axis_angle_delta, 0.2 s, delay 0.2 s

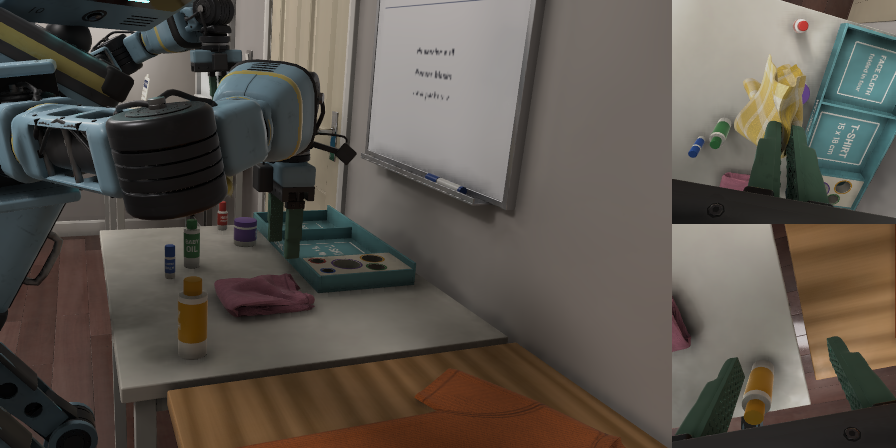R 397 -318 981, 0 1 -100, 0 -100 -1, 70. L 437 332 1117, 7 0 -100, 100 1 7, 7. Base. Camera 127 -1138 1248, 38 89 -26, 92 -38 7

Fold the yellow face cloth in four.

right position: 0.0 0.0 0.0
left position: -3.6 -0.7 -0.8; rotation: -0.12 0.99 -0.01 2.0; gripper: 0.6
base: 0.0 0.0 0.0
